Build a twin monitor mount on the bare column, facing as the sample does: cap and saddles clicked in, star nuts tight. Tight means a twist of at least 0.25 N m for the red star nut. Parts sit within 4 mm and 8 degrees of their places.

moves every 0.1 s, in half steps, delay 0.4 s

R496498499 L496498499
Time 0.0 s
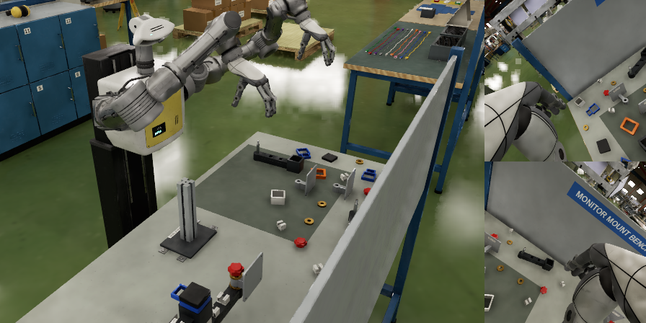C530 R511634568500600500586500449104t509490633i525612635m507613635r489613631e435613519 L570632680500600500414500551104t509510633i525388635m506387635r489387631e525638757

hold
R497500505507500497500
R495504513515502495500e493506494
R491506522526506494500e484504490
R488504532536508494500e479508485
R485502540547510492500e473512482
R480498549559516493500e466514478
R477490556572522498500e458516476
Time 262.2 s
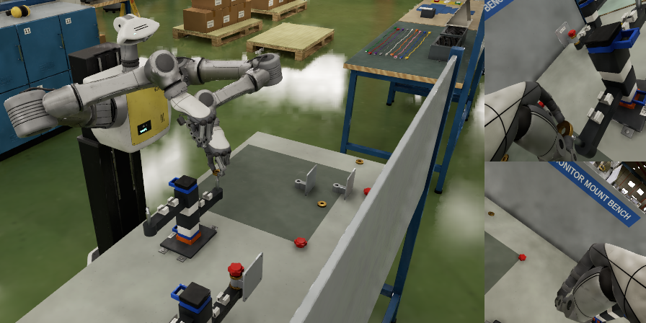C530 R474647532500600500586500450000t518543632i518556635m507548573r489545565e370617515 L481696575499600499447501585010t517463621i517423622m507452568r489453560e525637667

L499502504499500504500t502466480
L499508504499500504500t502466481
L499514504t502466481
L499516504t502466480
L500514502t502466480
L500516502t502466480
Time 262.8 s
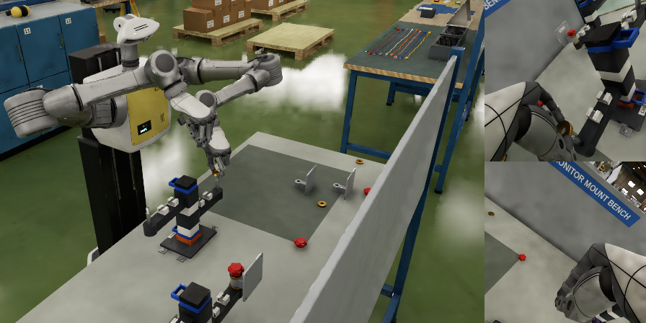C530 R474647532500600500586500450000t518543632i518556635m507548573r489545565e370617515 L481696575498600499447500585010t517463621i517422622m507452568r489453560e526638667

L499520504t502466480
L499522504496500507500t502466480e504522507
L501522504493500513500t501466481
L501522502493500511500t501467481i510545471
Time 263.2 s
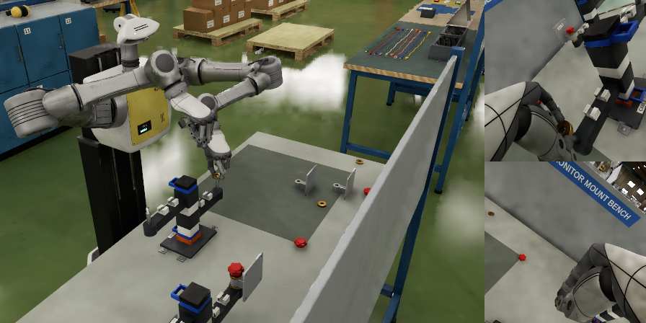C530 R474647533500600500586500450000t518543632i518556635m507548573r489545565e370617515 L481700575497600498447500585010t517463621i517422622m507452568r489453560e526642667

L500522502494500507500t501467481
L498522501t501467481
L498522501t501467481
L498518501t501467481
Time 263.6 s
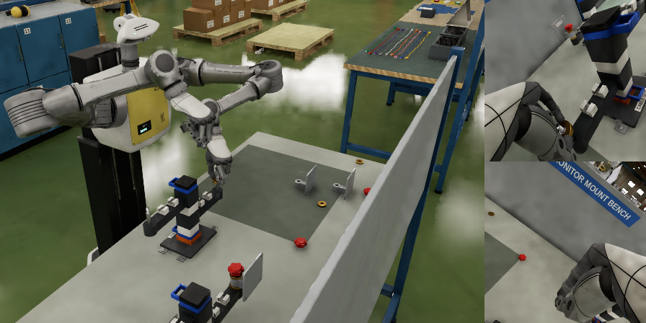C530 R474647533500600500586500450000t518543632i518556635m507548573r489545565e370617515 L481704576492600496447499585010t518463621i517422622m507452568r489453560e528646669

L498512501t501467481
Lt501467481
Lt501467481
Lt500467481
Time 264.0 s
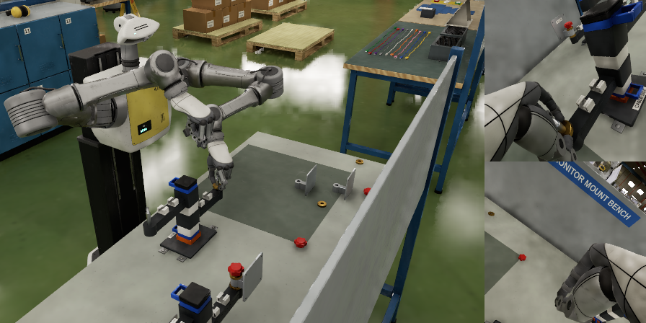C530 R474647533500600500586500450000t518543632i518556635m507548573r489545565e370617515 L481710576489599494447500585009t518463621i517422622m507452568r489453560e528652671

Lt500467481
L498500501t500467481
L498482501t500467481
L498460501502500499500t500467481
L498448501506500491500t500467482
L495448503510500484500t500467482e484436474
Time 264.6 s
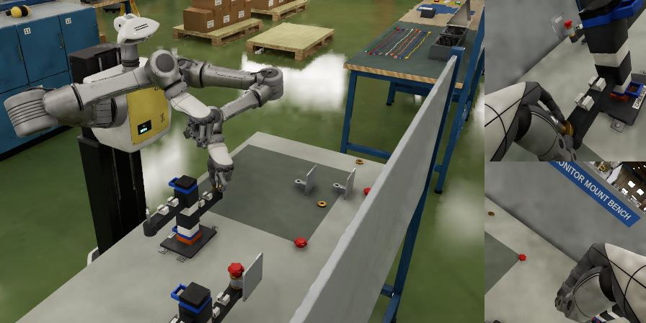C530 R474647533500600500586500450000t518543632i518556635m507548573r489545565e370617515 L481711576489599493447500585010t518463621i517422622m507451567r489453560e529653671

L497450503t500468481e489442487
L500454502t500468480i509545471
L501470502500500498500t500468481
L501486504t500468481
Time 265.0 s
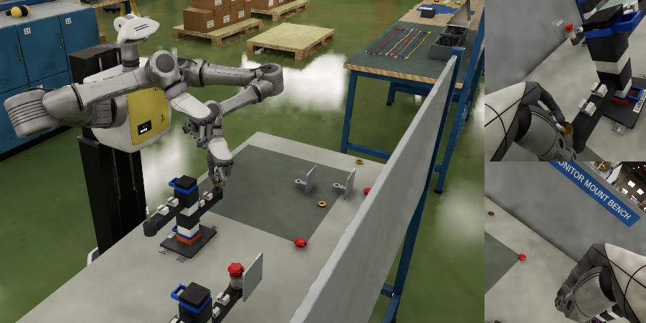C530 R474647532500600500586500450000t518543632i518556635m507548573r489545565e370617515 L481704575492600496447499585009t518462621i518423622m507451568r489453560e528647669

Lt500468481
Lt499468481
Lt499468481
Lt499468481
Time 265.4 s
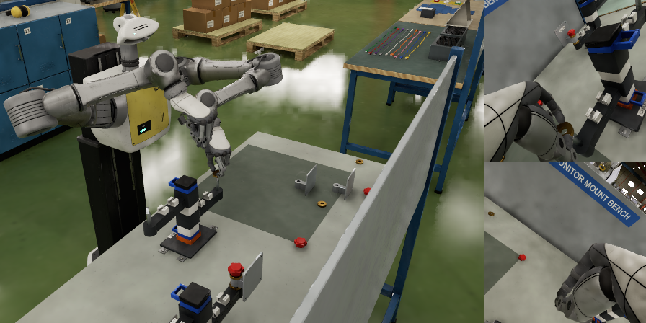C530 R474647533500600500586500450000t518543632i518556635m507548573r489545565e370617515 L481695576497600499447500585008t518462621i518423622m507451568r489453560e526637668

Lt499468481
Rt500501499 L500498502t499468481
L500498502497500503500t499468481
L501498504494500507500t499468481
L501500504491500510500t499468481
L501500504491500512500t499468481
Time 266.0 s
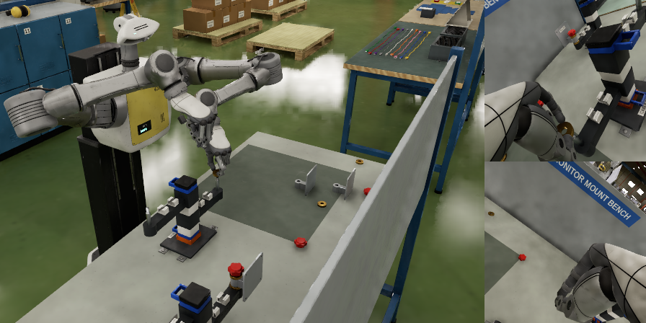C530 R474647533500600500586500450000t518543632i518556635m507548573r489545565e370617515 L481695576497600499447500585008t518462621i518423622m507451568r489453560e526637668

L501500504491500512500t499468481
Rt500502500 L501500504491498512500t499468481
L501498504491498512500t499468481
L501500504491500512500t499468481
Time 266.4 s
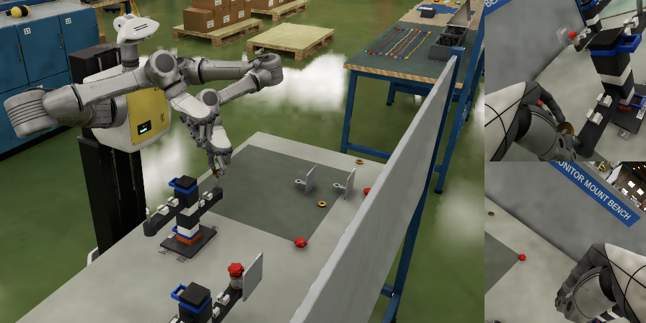C530 R474647533500600500586500450000t517543632i518556635m507548573r489545565e370617515 L481695576492600495447500585008t518462621i518423622m507451568r489453560e527639670

L501504504492500508500t499468481
L499510504t499468481
L497512503t499468481
L498512501t499468481
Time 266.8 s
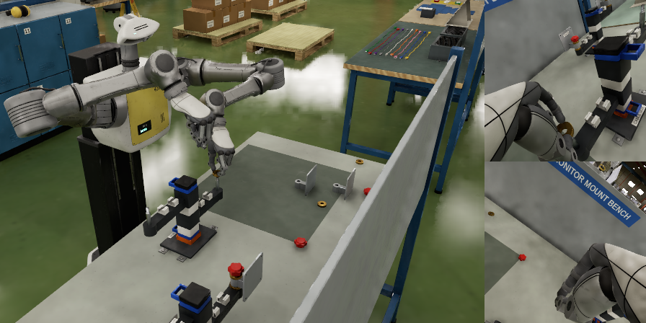C530 R474647533500600500586500450000t517543632i518556635m507548573r489545565e370617515 L481695576483598489446501584008t518462621i518423622m507451568r489453560e529644675

L500514502t499468481
L500518502t499468481
L499522504t499468481
L499522504t499468481e500516500
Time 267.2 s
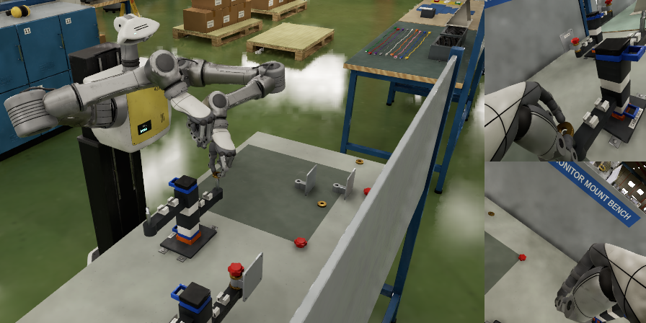C530 R474647532500600500586500450000t517543632i518556635m507548573r489545565e370617515 L481698576480597485446502584008t518462621i518423622m507451568r489453560e530649677

L498522501t499468481i508545471e502512499
L498522501t499468481
L500522502t499468481
L500522502t499468481
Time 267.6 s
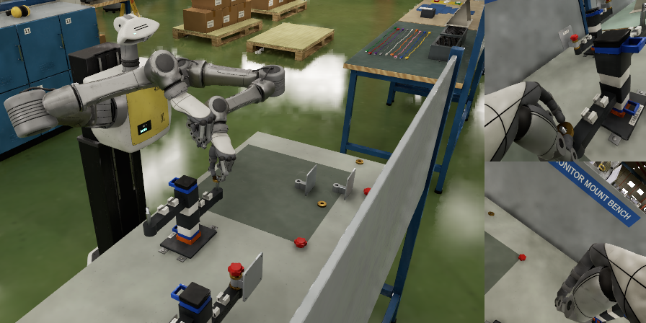C530 R474647533500600500586500450000t517543632i518556635m507548573r489545565e370617515 L481702576480597485446502584008t518462621i518423622m507451568r489453560e531652677

L500520502t499468481
L499514504t499468481
L499506504t499468481
Lt499468481
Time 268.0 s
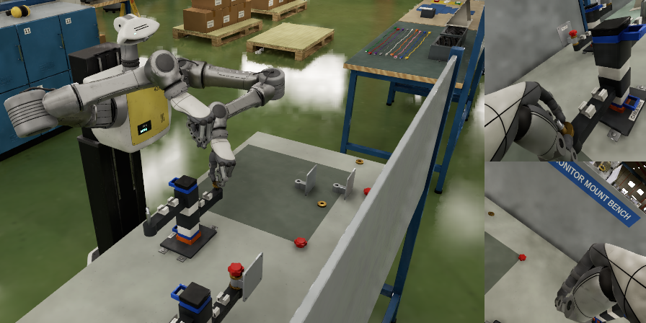C530 R474647533500600500586500450000t517543632i518556635m507548573r489545565e370617515 L481707576480597485446502584008t518462621i519423622m507451568r489453560e531656677

L500498502t499468481
Lt499468481
Lt499468481
Lt498482492i503526490
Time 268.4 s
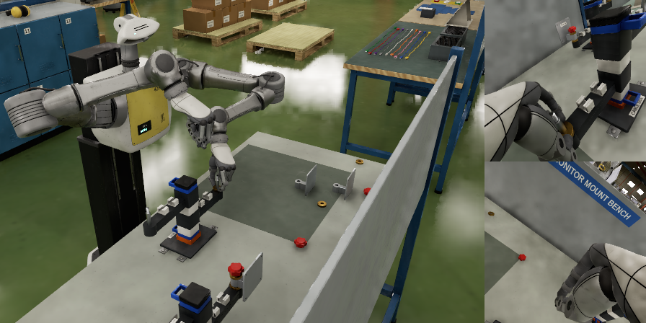C530 R474647532500600500586500450000t517543632i518556635m507548573r489545565e370617515 L481710576480597485446502584008t518462621i519423622m507451568r489453560e530659677

Lt500499500i500501500
Lt500500499i500499500
Lt500500499i499497499
Lt500501500i500497500
Lt499503500i499497500m500500501r500501501
Lt499510501i499495502m500501506r500502505
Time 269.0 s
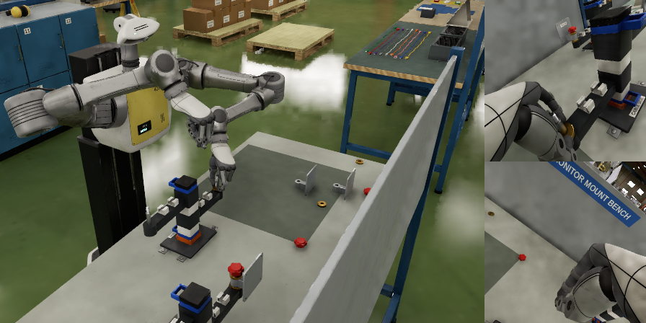C530 R474647533500600500586500450000t517543632i518556635m507548573r489545565e370617515 L481710575480597485446502584009t517463622i519424623m507451568r489453560e530659677

Lt498512501i498497502r500501506
Li498499501m500500506r500501506
Lm500500506r500501505
Lt500502500i500502499m500501506r500502504
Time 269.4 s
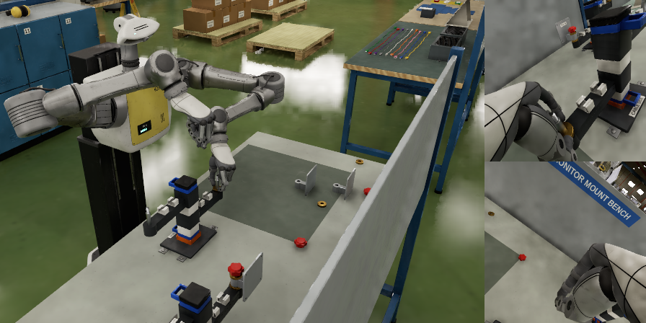C530 R474647533500600500586500450000t517543632i518556635m507548573r489545565e370617515 L481710575480597485446502584012t517465621i519420622m507452568r489454561e530659677

Li500502500r500501503
Li500503500m500500502
Li500503500
hold
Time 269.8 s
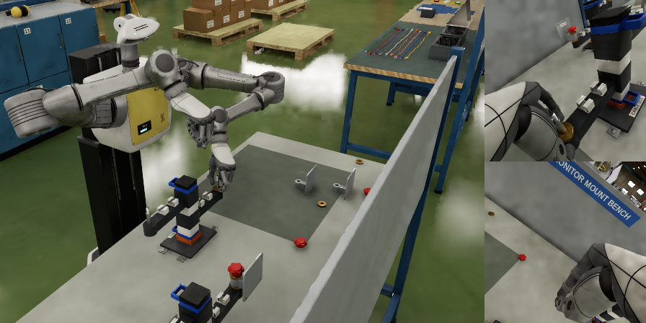C530 R474647533500600500586500450000t517543632i518556635m507548573r489545565e370617515 L481710575480597485446502584024t515475622i516418624m507453577r489456569e530659677

Rt500500501i500499500
Rt498491502i498514503m500500501 Li500501500
Rt495470504i498535503m500499503r500500502
Rt493457501i498547499m499499505r500499504
Rt493458498i499541496m499500502r500499505 Li500501500
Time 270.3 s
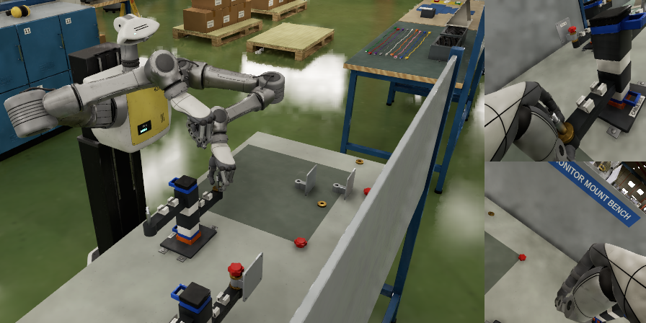C530 R474647533500600500586500450000t517543632i518556635m507548573r489545565e370617515 L481710575480597485446502584022t515476622i517422623m507453580r489456571e530659677

Ri500524495m500500504r500499504
Rt498488497
hold
hold
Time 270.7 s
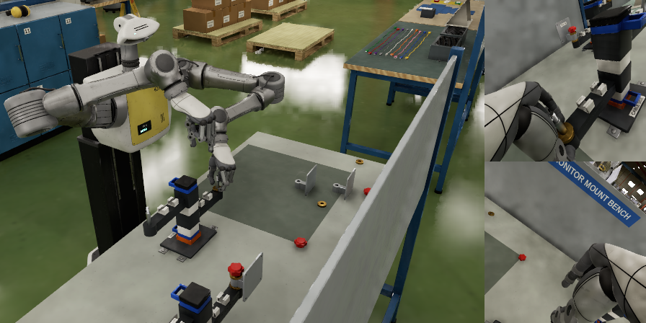C530 R474647533500600500586500450047t511508636i516597638m507547577r489544568e370617515 L481710575480597485446502584022t515476622i517422624m507453580r489456571e530659677

Rt500499500i500499500
Li500501500
Rt501507501i500493501 L505496505
Rt502510501i500490501 L525486516500498500500
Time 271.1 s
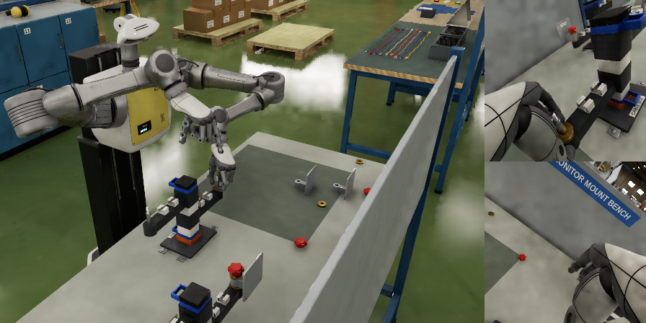C530 R474647533500600500586500450073t509490633i516613634m507547580r489543571e370617515 L481710575480597485446502584022t515476622i517422624m507453580r489456571e530659677

Rt502512501i500488501 L551476528500496498500
Rt502511500i500489500 L576466536502494499500
R504502507t502510497i500490497 L594462538503492497500e512452571
R523516516t502510494i500490493 L601462536503490495500i500499500
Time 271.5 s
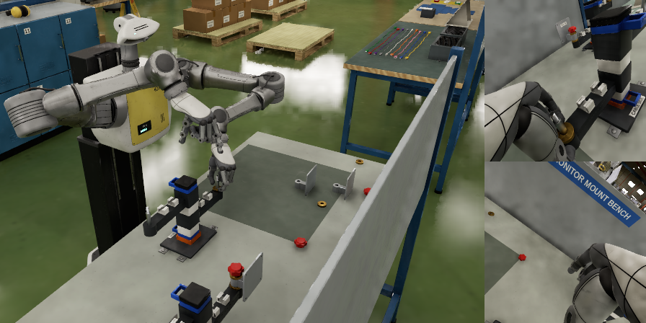C530 R474647532500600500586500450067t509494634i516608635m507547580r489543571e370617515 L482710576480597485446502584022t515476622i517423624m507453580r489456571e531658679

R545532527500502500500t502510491i500490491 L603462534503488495500
R569548539t502510491i500490492e582504492 L605462533505486495500
R582560546500504500500t502510494i500494495 L605464533505486495500
R585562549t501504497i500496498 L604466530505486495500
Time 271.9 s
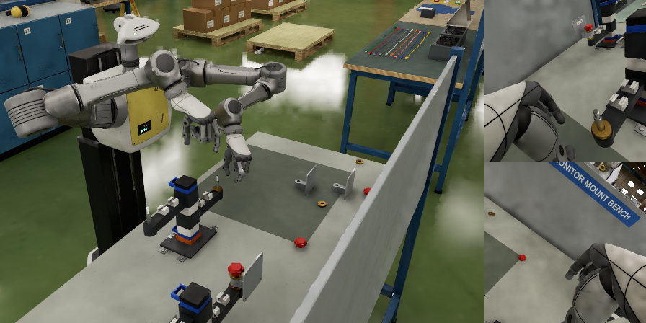C530 R475648533500600500586500450045t512508632i516592633m507547580r489543571e372618515 L500703583483597486442502581022t515476622i517423624m507453580r489456571e533649694

R585564550498504500500t500499499i501497499 L602466528506486493500
R585562550499504498500t500498500 L602462528506484493500
R585562549499504498500t500501500i500498500 L604464528506484493500
R585564549500504498500t501504500e602532528 L605466526506484493500e496478507
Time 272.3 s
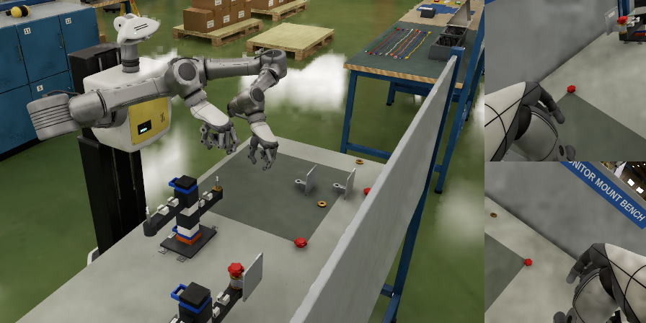C530 R489657540500600501585501448028t515520623i516581624m507547580r489543571e386619514 L520696589487598487435501576022t515476622i517422624m507453580r489456571e534642702

R585564549500504498500 L605466524506484493500e496480499
R586564547499504498500t500505500i501494499m500500499r500500499 L603466524506484493500e496480491
R586564547499504498500t500499500i500500501m499500500r500501500 L603466524507484496500e497486485
R584564546500504498500t500501500i500501500r500500501 L603466524507484496500e499492477
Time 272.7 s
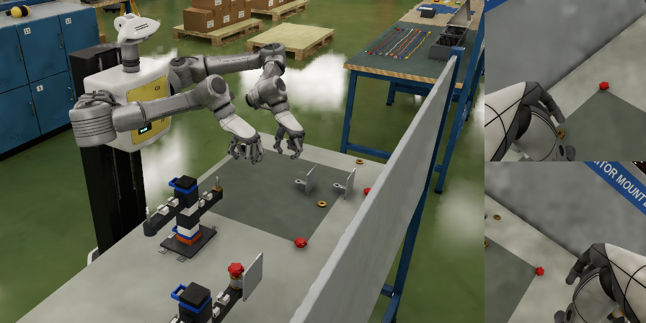C530 R510673552499600500584501445026t515520622i517578623m507547580r489543571e415627518 L546688596492599491426500567022t515476622i517422624m507453580r489456571e532636708

R583564548500506498500r500500501 L602468522506486493500e500496471
R584564546t500501500 L592470519506488493500e499496467
R584566546499504498500m501500500 L580474519505488495500e498494465
R582566546499504498500 L562478514503490495500e499500467
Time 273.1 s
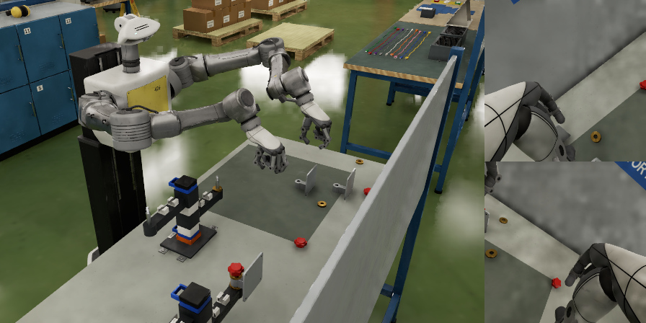C530 R529688562499600500582501443021t515523622i517576624m506547580r489544571e435635528 L570681602496600495418499558022t515476622i517422624m507453580r489456571e532632707

R580566543499504498500 L543484510
R580566543499504496500 L519492505502498499500
R578568543499504496500
R569564539501504496500 L495498497500500498500
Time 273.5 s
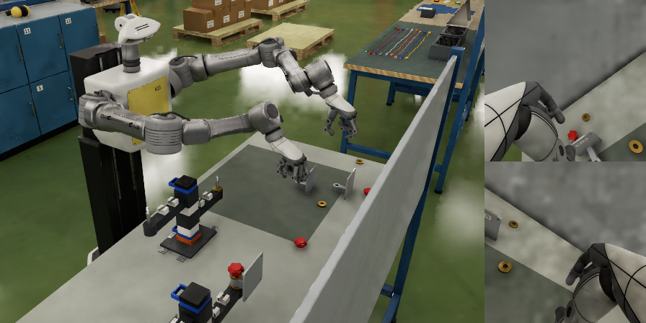C530 R546701571499600500580501440022t515524622i517577623m506547580r489543572e449642539 L589676606498600499414499551022t515476622i517422624m507453580r489456571e531631702

R558556532501504496500
R542548522499502498500e532540581
R526536512499502498500 L496498499
R509516504
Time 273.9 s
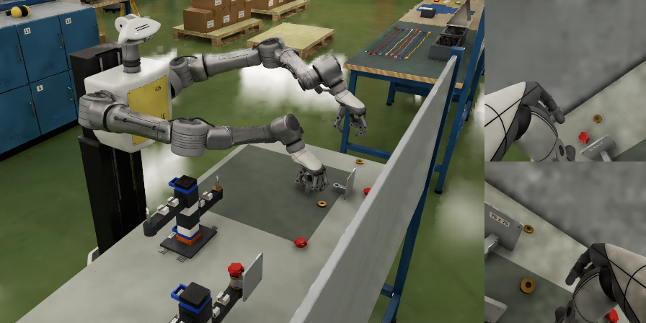C530 R566718582499600500578501438022t515524622i517577623m507547580r489543572e466657562 L595674607499600500413499549022t515476622i517422624m507453580r489456571e531631700

hold
hold
R497498497
hold
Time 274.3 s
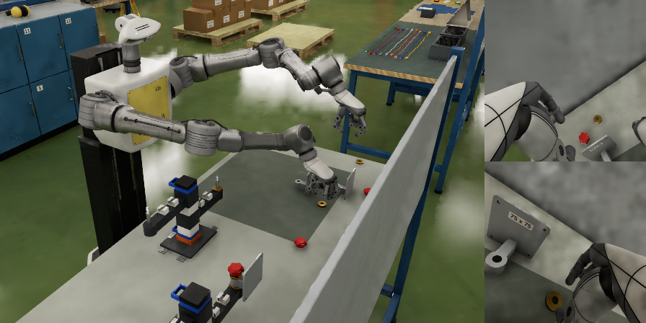C530 R575728587499600500577501436022t515524622i517577623m507547580r489543572e470663574 L595674607500600500413500549022t515476622i517422624m507453580r489456571e531631700

R496502499
R496516499
R497526497
R497528497
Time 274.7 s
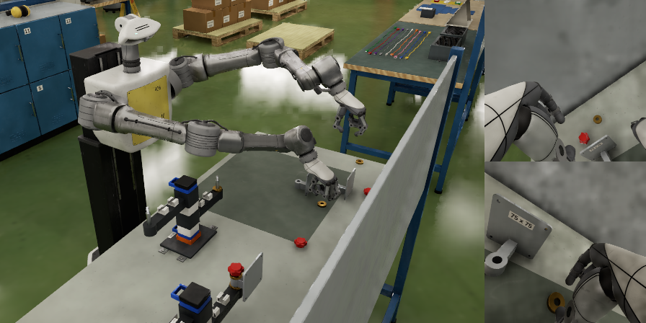C530 R575728587500600500577500436022t515524622i517577623m507547580r489543572e470663574 L595674607500600500413500549022t515476622i517422624m507453580r489456571e531631700

R496524499
R496518501
R496512501
hold
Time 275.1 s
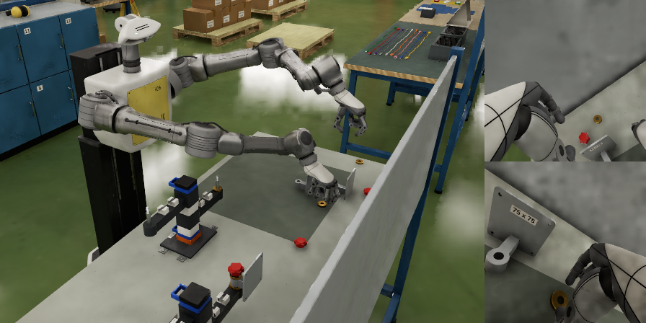C530 R575732586500600500577500436022t515524622i517577623m507547580r489543572e470666575 L595674607500600500413500549022t515476622i517422624m507453580r489456571e531631700

Ri500501501
hold
hold
Rt500502500i500499501
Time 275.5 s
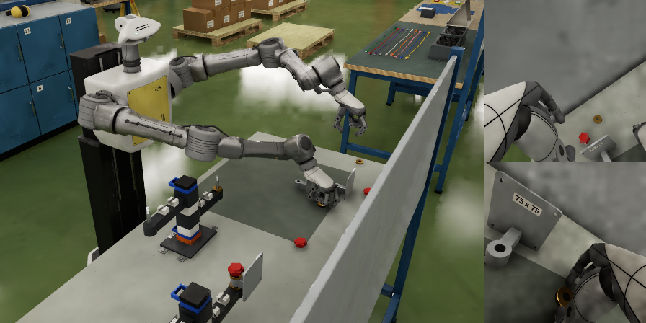C530 R575735587500600500577500436021t515524622i517577623m507547580r489543572e470668576 L595674607500600500413500549022t515476622i517422624m507453580r489456571e531631700

Rt500504500i500496501
hold
Rt501504501
Rt501504501i501496501
R494506501t501504500
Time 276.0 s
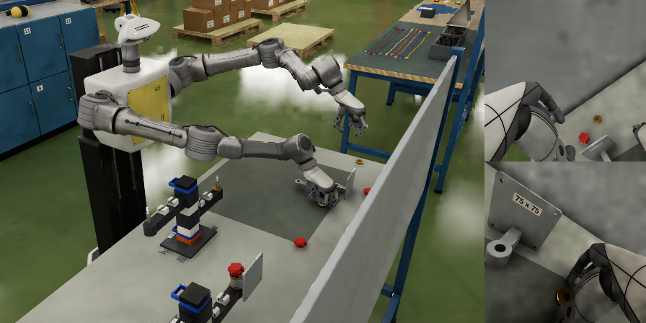C530 R575735586500600500577500436021t515525622i517577623m507547580r489543572e470668576 L595674607500600500413500549022t515476622i517422624m507453580r489456571e531631700

Rt500502500i500499500
Rt502519494i503482493m500500498r500500498
Rt504534485i506469482m500500496r500500497
Rt505541478i508462474r500500497
Rt505540478m500500497r500500497
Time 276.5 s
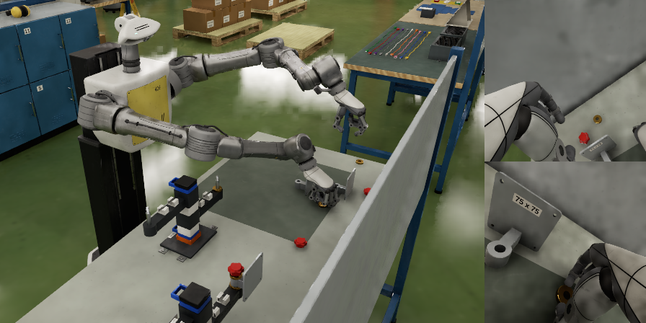C530 R575735586501600500577499436014t516529622i518573623m507547580r489543572e470668576 L595674607500600500413500549022t515476622i517422624m507453580r489456571e531631700

Rt505541478i508461473m500500497r500500497
R496504499t505539479m500500497r500500497
Rt505537480i509458473m500500497r500500497
R497502497t504536480m500500497r500501497
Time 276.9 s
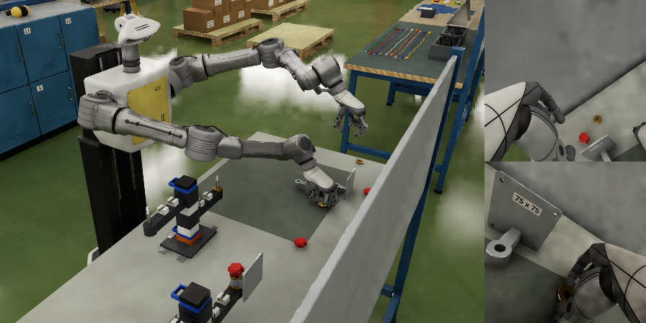C530 R575735587500600500577499436011t517533621i518573623m507547576r489543569e470668576 L595674607500600500413500549022t515476622i517422624m507453580r489456571e531631700

Rt504535480m500500497r500501497
R494500499t504535480i510456473m500500497r500501497
R494500499t504535480m500501497
Rt504534480i510456472r500501498
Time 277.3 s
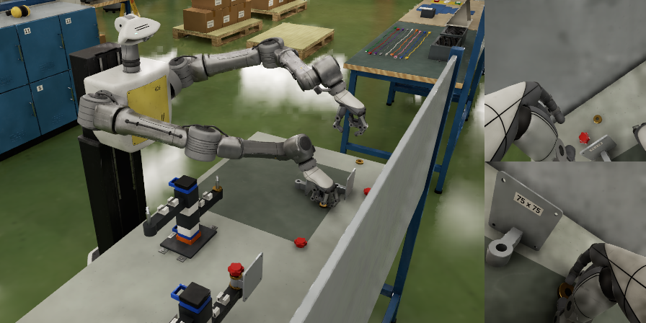C530 R575735587500600500577499436009t517536621i518577622m507547573r489544565e470668576 L595674607500600500413500549022t515476622i517422624m507453580r489456571e531631700

Rt504534480m500501499
Rt504534480m500501499r500502499
Rt504534481
Rt503534481
